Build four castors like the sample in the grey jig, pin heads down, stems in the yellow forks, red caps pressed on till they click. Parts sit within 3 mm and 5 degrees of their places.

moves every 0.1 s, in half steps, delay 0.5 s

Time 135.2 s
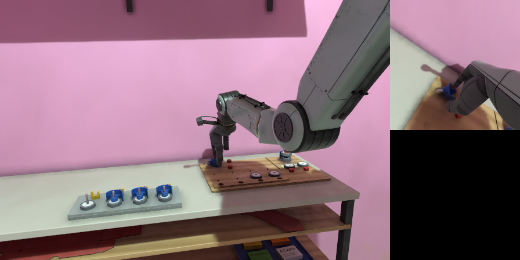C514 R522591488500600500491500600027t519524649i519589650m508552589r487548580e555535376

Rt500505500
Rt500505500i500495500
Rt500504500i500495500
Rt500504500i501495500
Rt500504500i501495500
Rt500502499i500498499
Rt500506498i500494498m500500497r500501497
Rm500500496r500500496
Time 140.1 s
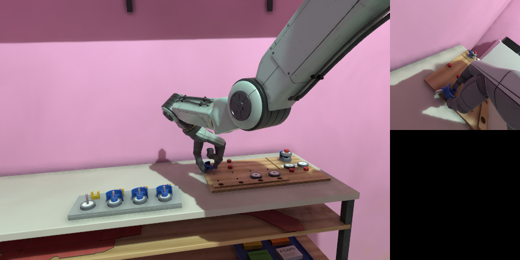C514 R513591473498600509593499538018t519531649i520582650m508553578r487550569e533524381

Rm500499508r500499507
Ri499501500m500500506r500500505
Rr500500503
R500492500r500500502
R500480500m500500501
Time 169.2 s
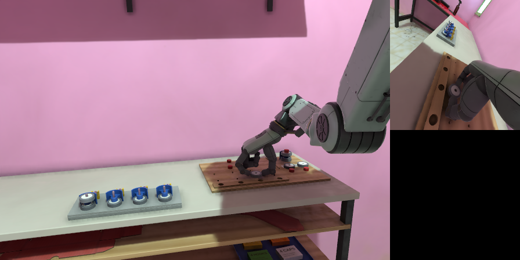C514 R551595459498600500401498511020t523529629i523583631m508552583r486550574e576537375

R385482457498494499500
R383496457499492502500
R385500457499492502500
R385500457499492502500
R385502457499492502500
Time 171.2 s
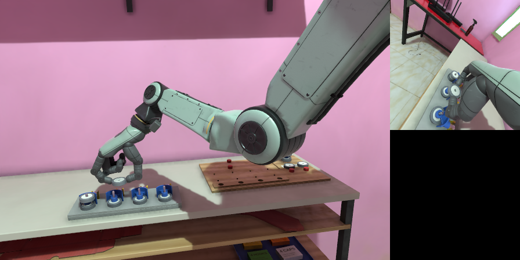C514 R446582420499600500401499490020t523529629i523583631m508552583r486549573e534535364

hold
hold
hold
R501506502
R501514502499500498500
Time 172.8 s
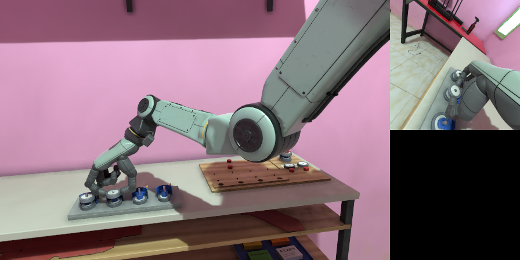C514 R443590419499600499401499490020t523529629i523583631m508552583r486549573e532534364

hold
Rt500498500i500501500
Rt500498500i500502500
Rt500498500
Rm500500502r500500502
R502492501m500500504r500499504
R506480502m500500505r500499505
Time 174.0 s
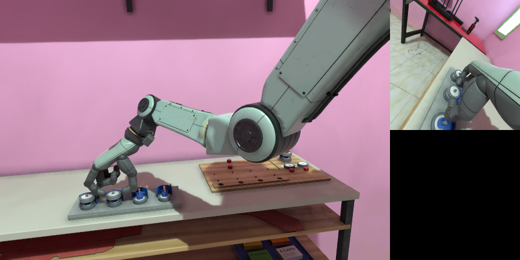C514 R443589419499600499401499490024t523526629i523586631m508552586r486549576e532534364

R622498547496548499500
R624502549494552498500
R624502549494556500500
R624502549496560501500
R622502547496562501500
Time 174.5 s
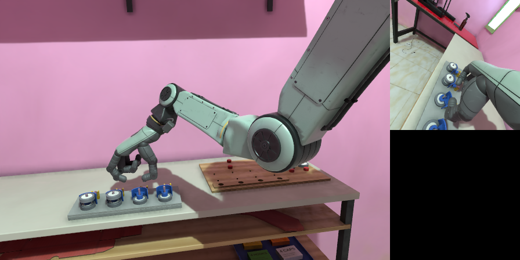C514 R464583427498600497400498509024t523526629i523586631m508552589r486548579e546541360

R622500547495562503500
R618500546497562503500
R618502546497562503500
R616502545497562503500
R616500545499562504500
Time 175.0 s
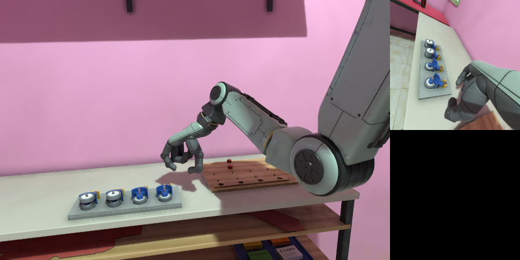C514 R497582440494600494419498558024t523526629i523586631m508552589r486548579e561547351

R619502544499564502500
R621502544499564502500
R620500546501562504500
R622500547501560504500
R624500547501560502500
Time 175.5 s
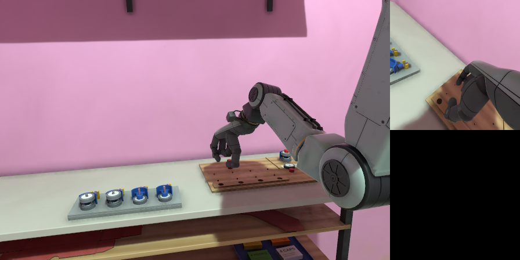C514 R526582451486599495459499591024t523526629i523586631m508552589r486548579e567549347

R624502547503556503500
R624502547503552503500
R616506545502546501500
R607512543502540501500
R586520533502530501500
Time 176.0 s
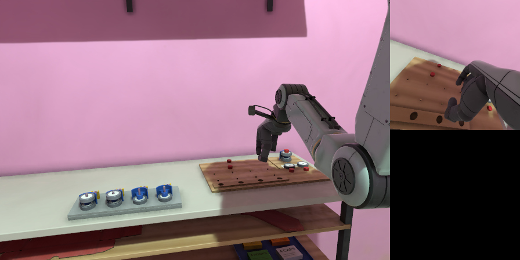C514 R559582464480598504517499599024t523526629i523586631m508552589r486548579e571549347

R558528522502518499500
R532528513
R513522505
R503512503
R500508500
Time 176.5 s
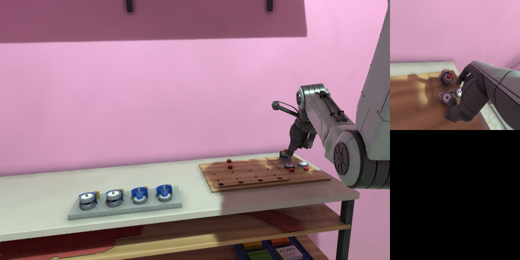C514 R594585477481597515561500579024t523526629i523586631m508552589r486548579e578545359

hold
R500500500
hold
hold
R500512500t499498500i499503500
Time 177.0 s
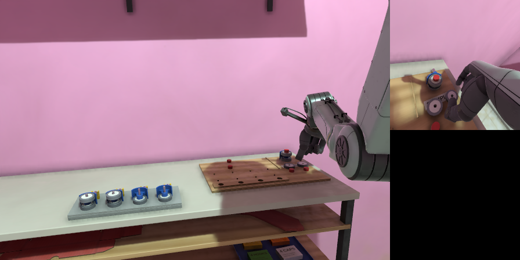C514 R600590480482597517565499576024t523526629i523586631m508552589r486548579e579544360

R502524501
R502532499
R500532500t500499500i500501499
R500526500
R500514500
hold
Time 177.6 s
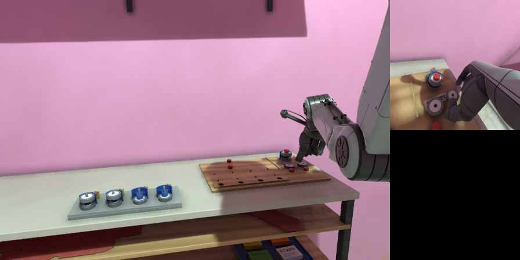C514 R600593480483597517565499576027t522524629i522588631m508552589r486548579e579544360

hold
Rt500504500i500497500
R500502500t500505500i500495500
hold
Rt500504500i501495500
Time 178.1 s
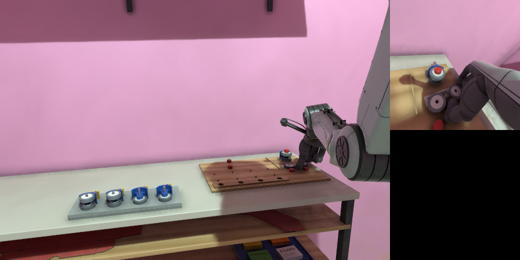C514 R600598480483597517565499576028t522523629i522589630m508552589r486548579e579544360

Ri501495500
Rt500503500
Rt500499500i499500500
Rt500501499i500500499m500500497r500500498
Rm500500496r500500496
R500500500t500503500i500497500
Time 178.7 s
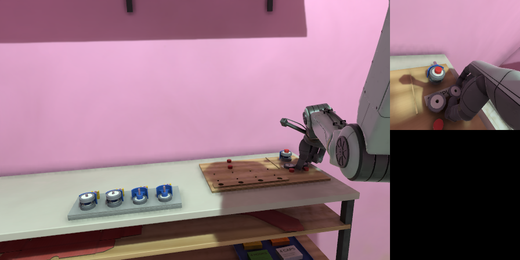C514 R600598480482597517565499576022t522527629i523583630m508552589r486548579e579544360

R500492500m500500497r500500497
R500480500m500500497r500501498
R493462496r500501498
R482438491
R457428483500492500500m500500499
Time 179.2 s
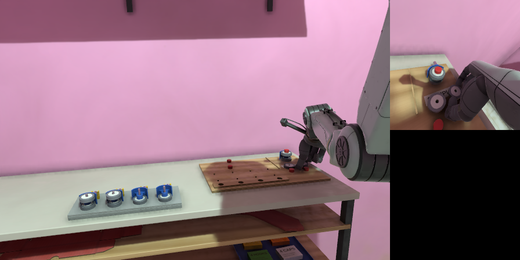C514 R600599480483597517565499576021t523528628i523583630m508552586r486548576e579544360

R425436470500478500500
R403456460500464500500
R392478455498454499500
R386494454498446501500
R386500454499442502500
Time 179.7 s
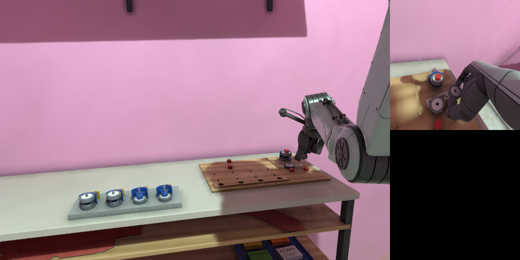C514 R597588479483597517565498576020t523528629i523582631m508552583r486549574e578545359

R384502453499438502500
R384500453499436502500
R386500454499434502500
R387500456497434503500
R389500458497434503500
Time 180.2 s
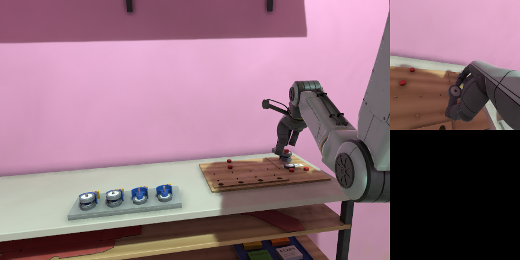C514 R570580467478597509531498595020t523528629i523582631m508552582r486549574e573548349

R391500459499434502500
R391500457499434502500
R389500456499434502500
R386500455499434502500
R384500453497434503500
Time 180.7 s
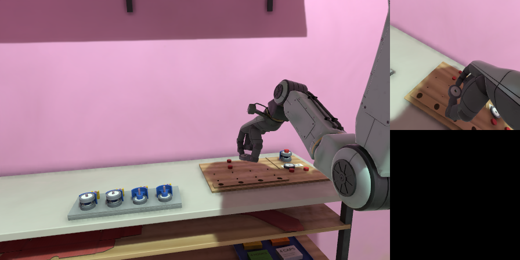C514 R539580454477597495471498596020t523528629i523582631m508552582r486549574e570549346

R384500453497436503500
R382498453499438502500
R380498452499440502500
R381500450499444502500
R386504454499452502500
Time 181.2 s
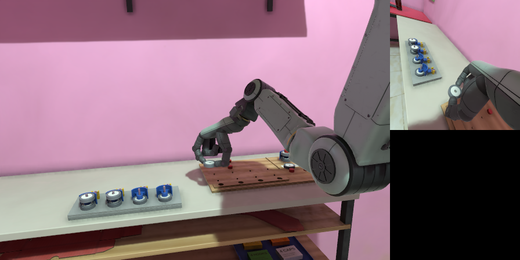C514 R506580440486597481417499556020t523528629i523582631m508552582r486549574e563545357

R398506457499460502500
R418510464499470502500
R443516475499482502500
R465516485499492502500
R483514493
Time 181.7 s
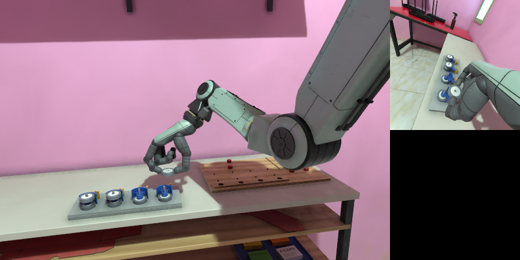C514 R474580426498597476400499505020t523528629i523582631m508552582r486549574e547537368

R494510498
hold
R500502500
hold
hold
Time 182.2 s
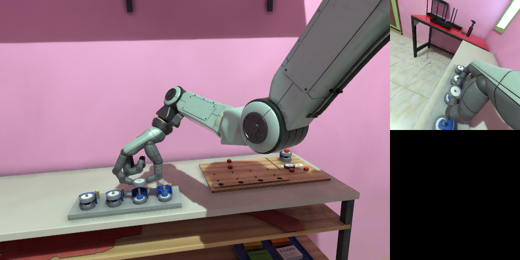C514 R461584420501597476401499489020t523528629i523582631m508552582r486549574e538532371

hold
R500506500498500499500
R500514500
R500516500498500499500
R500516500
R500514500
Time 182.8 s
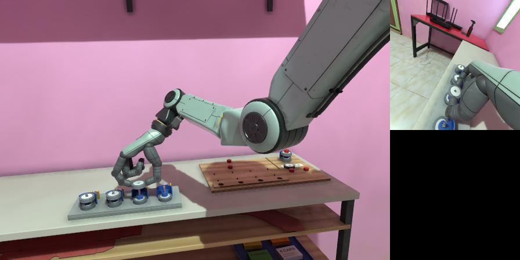C514 R460585420501597476401498490020t523528629i523582631m508552582r486549574e538533371

R501512498
R500506500
R500502500
hold
hold
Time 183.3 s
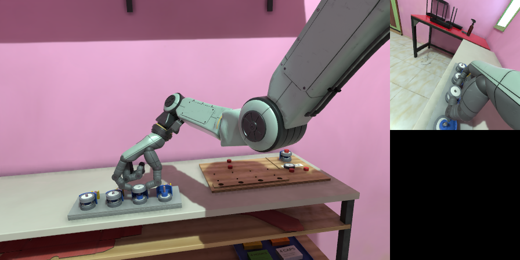C514 R460588420501597474401499490020t523528629i523582631m508552582r486549574e538532372

Rt499500500i500498499
Rt499500500i500499500
Rt500499500i500501500
hold
Rt501499500i500501500
Rt500498500i500502500
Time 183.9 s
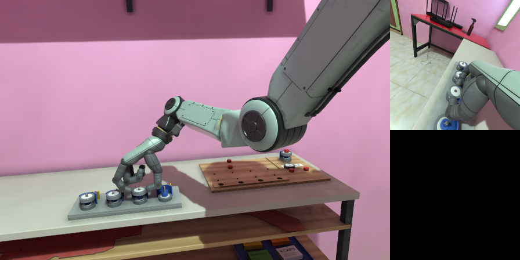C514 R461590420501597474401499490020t523528629i523582631m508552582r486549574e538532372

Rt500496500i500503500
Rt500498500i500503500m500500501r500500501
Rt500500499i500502499m500500504r500499503
Rr500499504
R502492501t500501500m500500503
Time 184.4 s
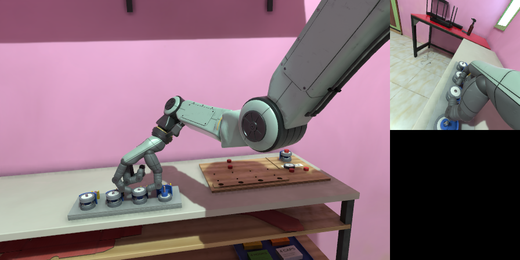C514 R461590420501597474401499490022t523527629i523584631m508552582r486549574e538532372

R504480501m500500502
R520472509500504500500m500500502r500500501
R547470519501510498500m500500502r500500502
R575476530502522499500m500500502
R597484542504538501500
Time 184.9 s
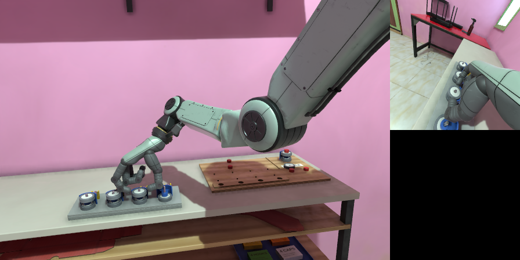C514 R461590420501597474401499490025t523525628i523587630m508552586r486548577e538532372

R610494545504550499500i500499500
R611498544505556497500
R607500543505558497500
R601502541505560497500
R595502539505560495500
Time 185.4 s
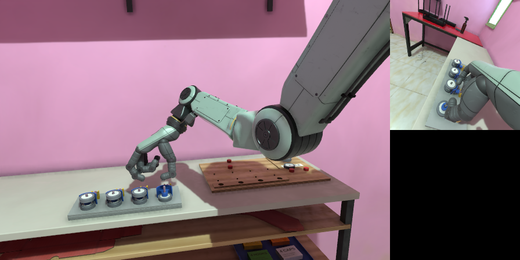C514 R476583427497597476400499507025t522525629i523587630m508552589r486548579e548538368

R591500538506560493500
R589500538506560493500
R587502537506560493500
R586502535504560493500
R585500537504560493500
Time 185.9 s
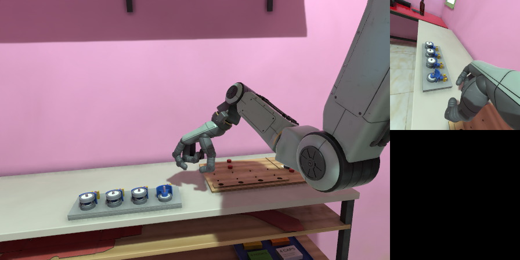C514 R504582439488598485419499559024t522525629i523586630m508552589r486548579e562546353

R585500537504560493500
R585502537502560492500
R587502537500560492500
R589500540501560490500
R590500542501560490500
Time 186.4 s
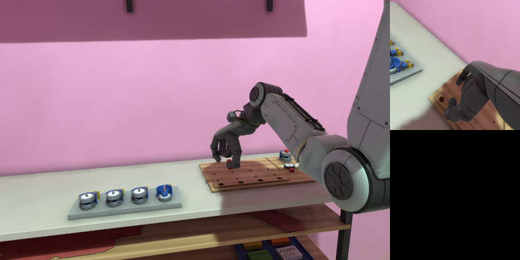C514 R528582450487599496464499593024t522525629i523586630m508552589r486548579e567549344

R594500543500560492500
R599502547498560491500
R605502550498560491500
R603506548498554493500
R593514541498544493500
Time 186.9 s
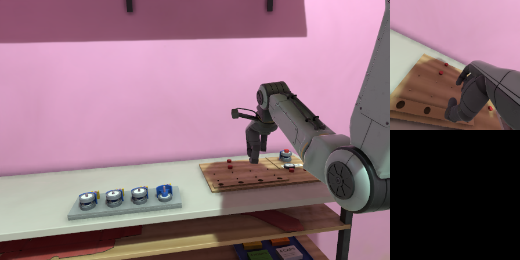C514 R553582461493600502520499598024t522525629i523586630m508552589r486548579e568549347

R574522534498532493500
R548528523499518496500
R526528513501508498500
R509522504
R502512501
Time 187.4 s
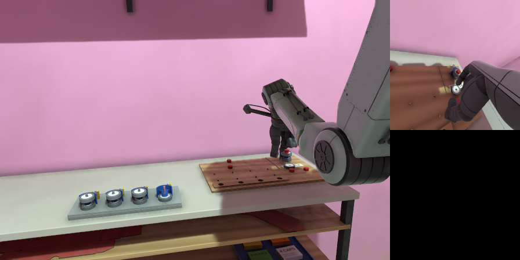C514 R580584473499600502566499575024t522525629i523586630m508552589r486548579e569544362

hold
R500502500
hold
hold
hold
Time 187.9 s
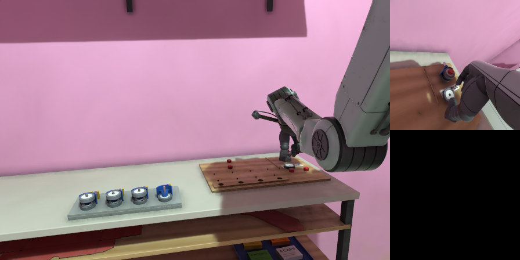C514 R587590476501600501572499569024t522525629i523586630m508552589r486548579e570542366

R500512500t499498500i499503500
R500524500
R500532500
R500532500
R500524500
R500514500
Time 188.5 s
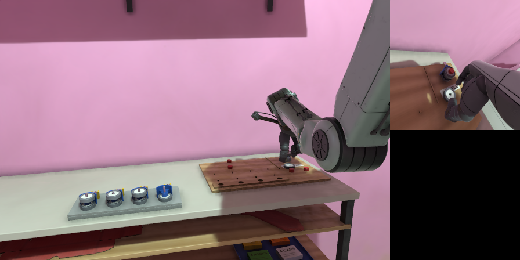C514 R587591476501600501572498569025t522525629i523586630m508552589r486548579e570542366

R500506500
hold
hold
Rt501504500i501497501
Rt501505500i501495501
